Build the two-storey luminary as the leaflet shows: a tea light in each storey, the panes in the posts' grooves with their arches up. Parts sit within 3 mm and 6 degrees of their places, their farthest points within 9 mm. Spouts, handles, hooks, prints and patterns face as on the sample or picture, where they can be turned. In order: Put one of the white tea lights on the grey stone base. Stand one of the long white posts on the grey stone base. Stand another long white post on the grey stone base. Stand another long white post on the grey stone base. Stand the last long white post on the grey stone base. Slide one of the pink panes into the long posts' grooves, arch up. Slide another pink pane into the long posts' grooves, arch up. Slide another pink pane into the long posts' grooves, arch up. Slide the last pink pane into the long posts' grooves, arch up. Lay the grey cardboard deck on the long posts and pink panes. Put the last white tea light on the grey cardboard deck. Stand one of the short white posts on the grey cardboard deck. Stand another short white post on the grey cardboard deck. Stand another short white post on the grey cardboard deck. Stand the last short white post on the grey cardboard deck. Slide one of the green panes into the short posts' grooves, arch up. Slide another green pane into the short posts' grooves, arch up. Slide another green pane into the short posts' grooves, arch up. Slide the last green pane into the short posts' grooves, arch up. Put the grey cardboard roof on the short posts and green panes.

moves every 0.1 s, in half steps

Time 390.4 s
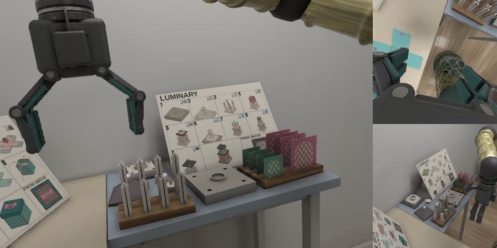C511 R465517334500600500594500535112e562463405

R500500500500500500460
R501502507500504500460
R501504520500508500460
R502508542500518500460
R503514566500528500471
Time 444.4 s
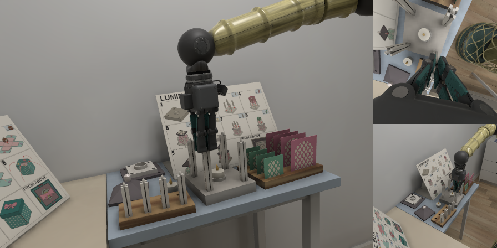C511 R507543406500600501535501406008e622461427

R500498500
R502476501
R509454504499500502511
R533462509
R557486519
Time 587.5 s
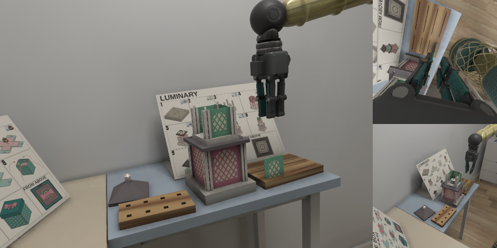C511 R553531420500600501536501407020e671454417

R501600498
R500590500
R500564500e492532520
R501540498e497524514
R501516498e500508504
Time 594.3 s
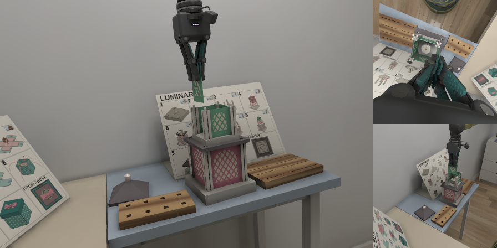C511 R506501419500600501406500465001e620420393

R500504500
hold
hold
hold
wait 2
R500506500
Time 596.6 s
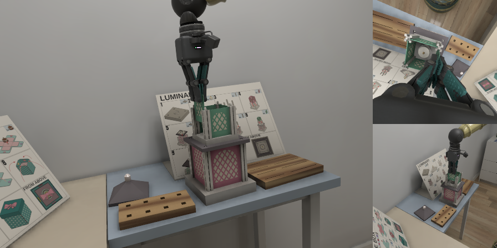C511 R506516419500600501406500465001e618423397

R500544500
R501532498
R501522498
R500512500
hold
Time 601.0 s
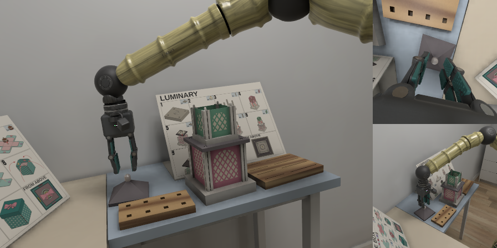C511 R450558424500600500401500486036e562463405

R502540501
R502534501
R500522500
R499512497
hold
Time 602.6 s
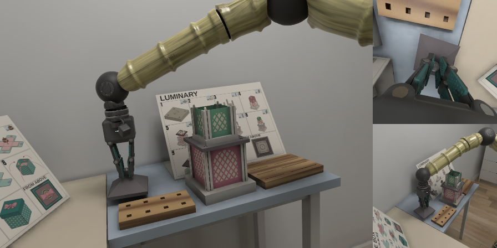C511 R450559425500600500401500486014e562464406

R500398500e515454480
R499392497e514458482
R498390499e513460479
R500392500e511464479
R500388500e509466478
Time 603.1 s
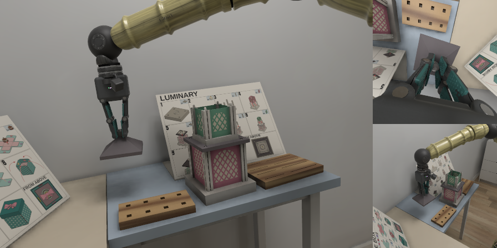C511 R450530424500600500401500486014e566452400

R504390500e513476490
R522400498e532480507
R548416500500498500500
R576442499500492500500
R598466497498490499500
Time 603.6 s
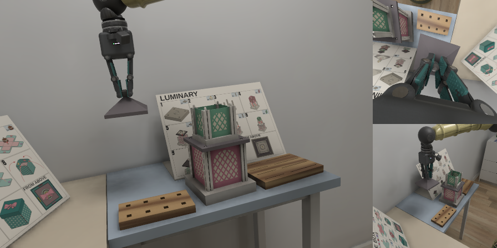C511 R460505424500600501401500483014e578442400

R609482497498490499500
R613490499498488499500
R612490496498488499500
R612490496498490499500
R611490498499490497500
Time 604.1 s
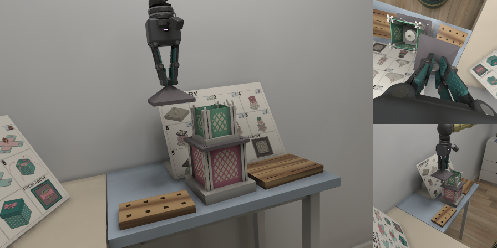C511 R491501423499600501404499473014e609434406

R608490499499488497500
R596494498499490497500
R579502498499492497500
R548512498
R520522499
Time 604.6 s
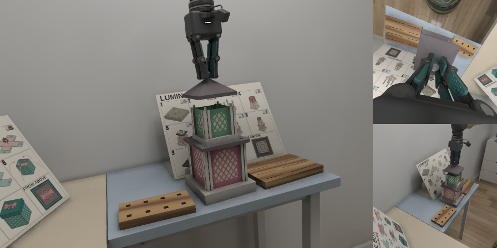C511 R514500422500600501406500465014e632432407

R504518502
R500506500
hold
hold
hold
hold
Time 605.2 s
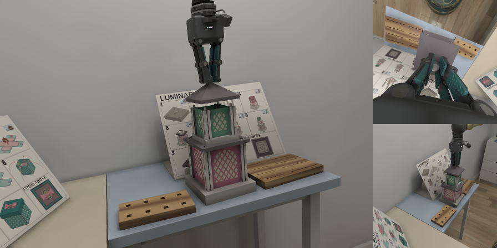C511 R514503422500600500406500465014e632433408

hold
R500506500
R500512500
R500514500
R498512499
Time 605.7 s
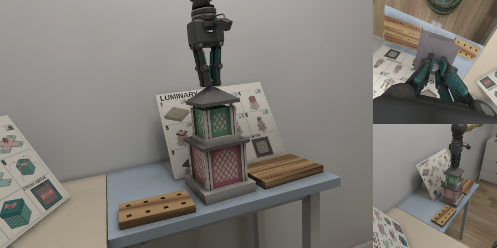C511 R515505422500600500406500465014e632433408

R498508499502500501500
R500506500
hold
hold
hold
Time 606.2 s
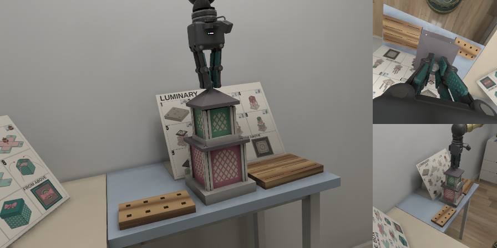C511 R515506422500600501406500465014e632433409

R498504499
R498508499
R500510500
R500508500
hold
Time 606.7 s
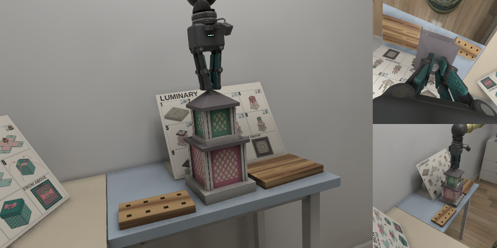C511 R514507422500600501406500465014e632434409

hold
hold
R500500500
hold
hold
hold
R500500500500500500522
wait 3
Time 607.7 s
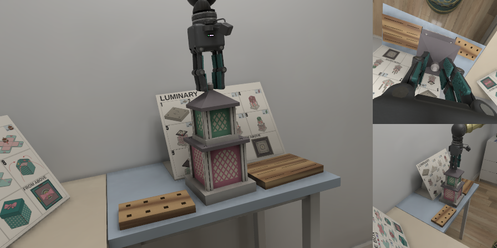C511 R514507423500600501406500465036e632434409

hold
hold
R498492499
R499482497
R502464496
R503448493500500500540
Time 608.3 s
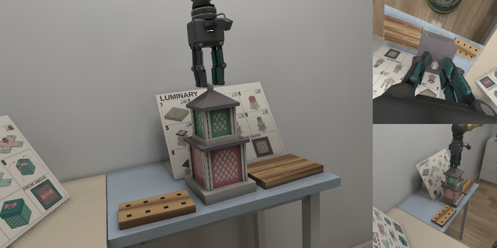C511 R515503422500600501406500465036e633432408

R510448476500500500540
R519456458500500500540
R526466446500500500526
R527474444
R521482454
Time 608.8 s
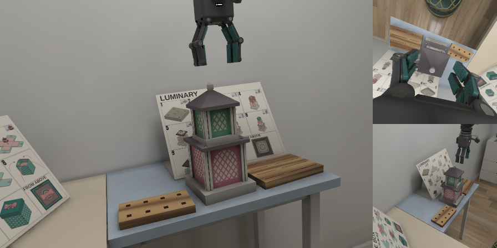C511 R520492411499600501406500465080e639427401

R515488469
R507494483
hold
hold
R500500500
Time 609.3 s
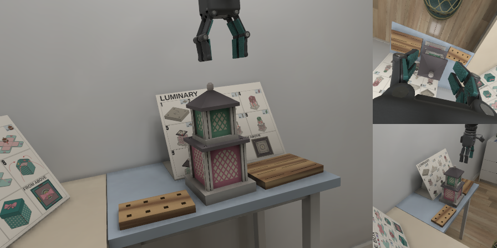C511 R522490407500600501406500465080e641425400

hold
hold
hold
hold
hold
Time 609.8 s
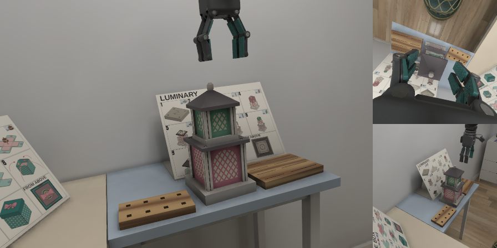C511 R522490407500600501406500465080e642425400

hold
hold
hold
hold
hold
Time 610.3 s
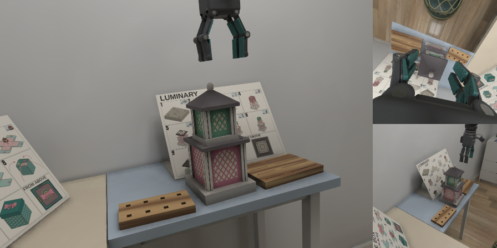C511 R522490407500600501406500465080e641425400

done
